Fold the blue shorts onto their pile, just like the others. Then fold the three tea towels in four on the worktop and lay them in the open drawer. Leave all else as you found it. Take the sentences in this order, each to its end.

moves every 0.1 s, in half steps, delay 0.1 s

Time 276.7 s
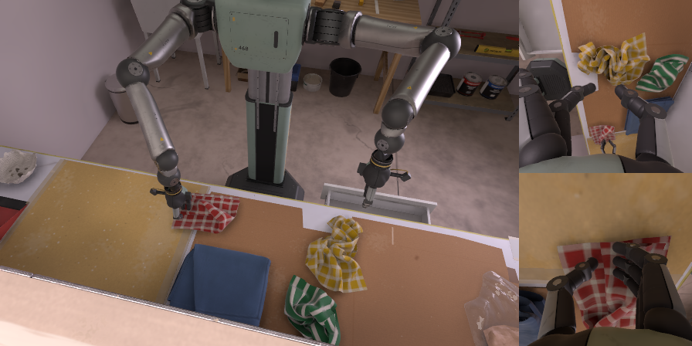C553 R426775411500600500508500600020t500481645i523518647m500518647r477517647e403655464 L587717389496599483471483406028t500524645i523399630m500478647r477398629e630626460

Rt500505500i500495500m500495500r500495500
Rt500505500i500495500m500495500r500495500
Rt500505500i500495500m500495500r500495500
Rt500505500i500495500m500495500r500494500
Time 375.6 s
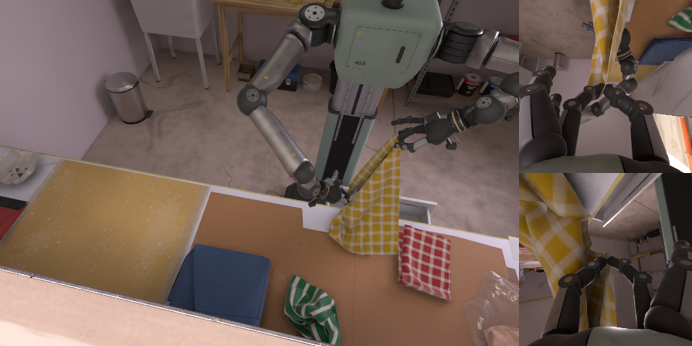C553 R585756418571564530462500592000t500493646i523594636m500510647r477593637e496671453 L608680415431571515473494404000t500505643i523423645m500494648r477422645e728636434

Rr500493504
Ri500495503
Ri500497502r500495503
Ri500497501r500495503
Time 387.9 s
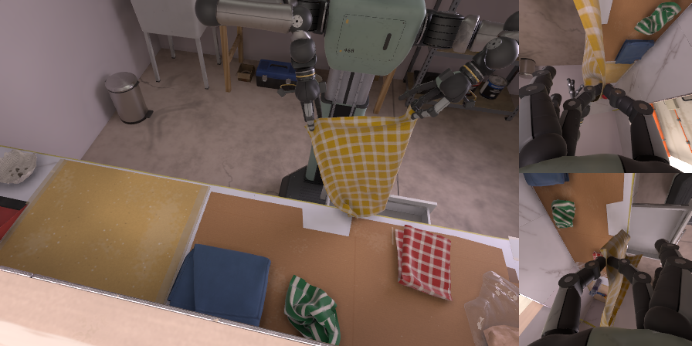C553 R544682438518587454521542588000t500493646i523577645m500509648r477586642e465620501 L614657423435574485496477403000t500504643i523423645m500494648r477422645e726629461

R496446501493506504500e515448514 L504488499
R496444501493506504500e516446518 L504488501497496497500
R496446501493506506500e518446518 L504488501495496497500
R496448501493508506500e520448517 L502488501496496499500
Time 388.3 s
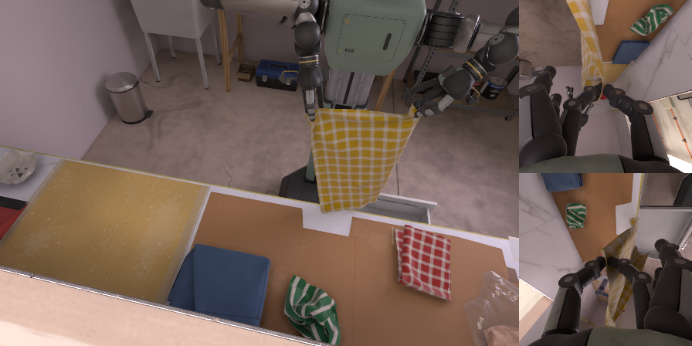C553 R544671438513585449523547585000t500492646i523577645m500509648r477586642e468608504 L615655422436575482498475403000t500504643i523423645m500494648r477422645e726627461

R498450501495506504500e519452522 L504488501498496499500
R498454501495506504500e519454522 L504490501498498499500
R498456501495506504500e519458522 L502490499498498499500
R498462501495504504500e517468514 L502492499498498499500
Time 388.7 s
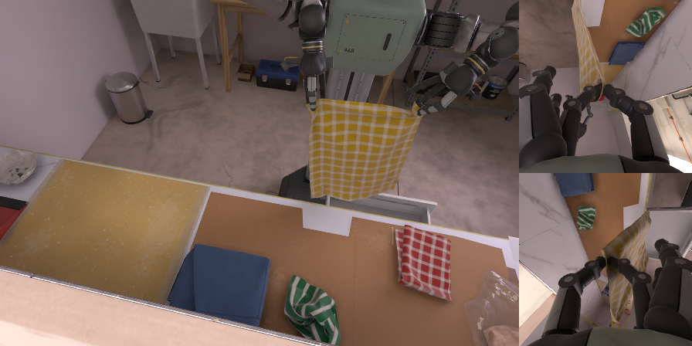C553 R543659437506583444526552581000t500492646i523577645m500509648r477586642e473595510 L616652421437575478500472404000t500504643i523423645m500493648r477422645e726626461

R498468501495504504500e510480507 L501492502498498499500
R498472501 L501494502498498499500
R499474502496502501500 L501494502498498499500
R501480502
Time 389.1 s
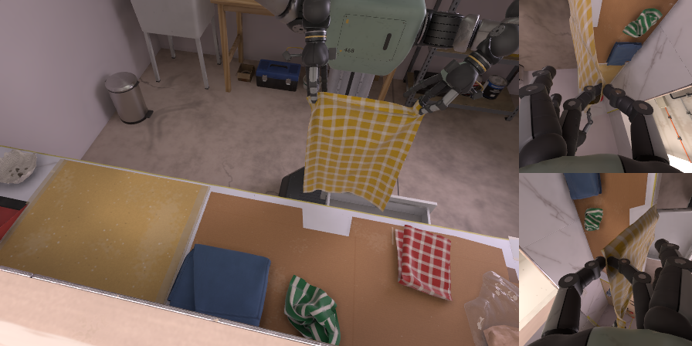C553 R543652437503581442527555579000t500492646i523577645m500509648r477586642e475591512 L616651421438575476501470404000t500504643i523423645m500493649r477422645e726625461

R501486504499502502500e510484507 L501496504
Re510484507
R501496502 L501498502500498500500
R499498502
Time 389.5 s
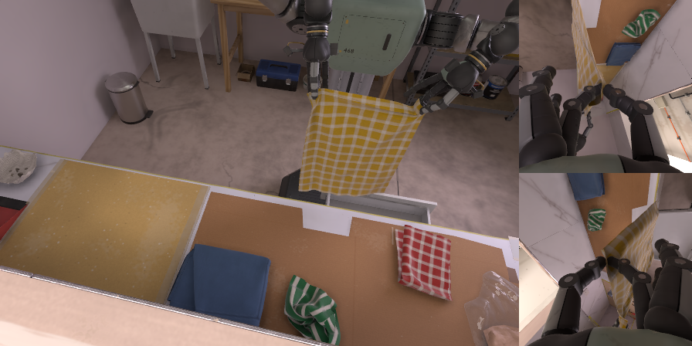C553 R543650437502581441527556578000t500492646i523577645m500509648r477586642e477589513 L617651421438575476502470405000t500504643i523423645m500493649r477422645e726625461

hold
hold
L499498504
R499498504 L500498506
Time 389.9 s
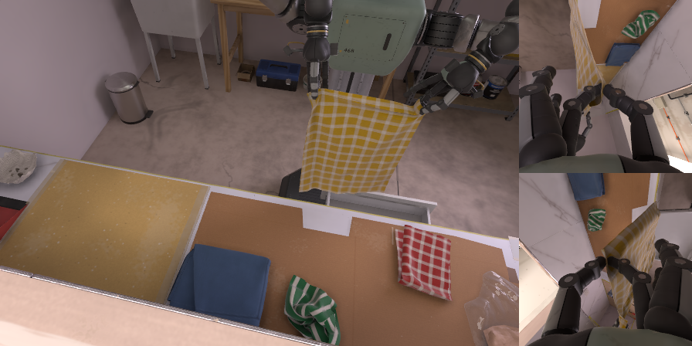C553 R542650437502581441527556578000t500492646i523577645m500509648r477586642e476589513 L616651420439575475502470405000t500504643i523423645m500493649r477422645e726625461

R500498506 L500498506
hold
hold
L499498502
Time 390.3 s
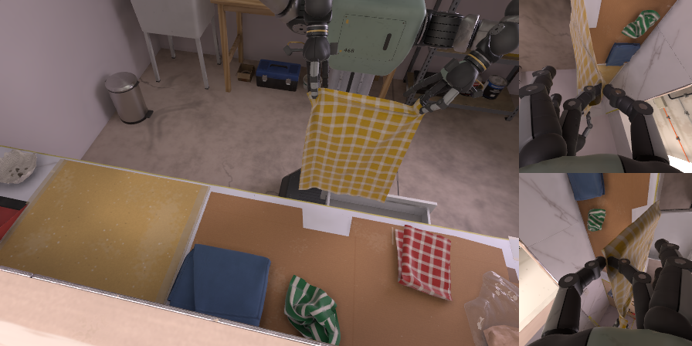C553 R543650437502581441527556578000t500492646i523577645m500509648r477586642e476589514 L616651421439575475502470405000t500504643i523423645m500493649r477422645e726625461

hold
hold
hold
hold
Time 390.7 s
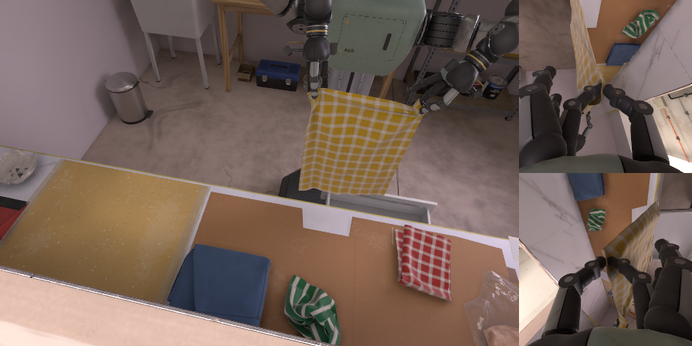C553 R542650437502581441527556578000t500492646i523577645m500509648r477586642e476589514 L616651421439575475502470405000t500504643i523423645m500493649r477422645e726625461

hold
hold
hold
hold
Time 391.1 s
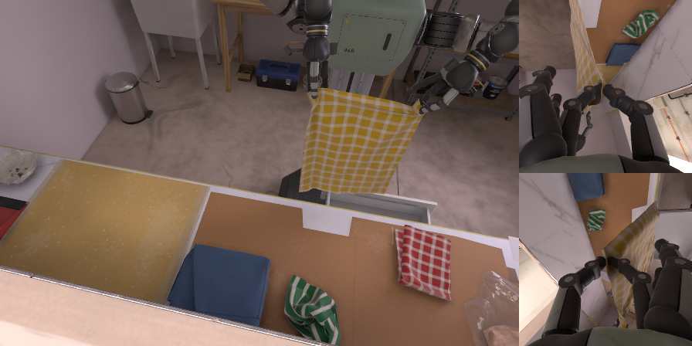C553 R543650437502581441527556578000t500492646i523577645m500509648r477586642e476589514 L616651421439575475502470405000t500504643i523423645m500493649r477422645e726625461

hold
hold
hold
hold
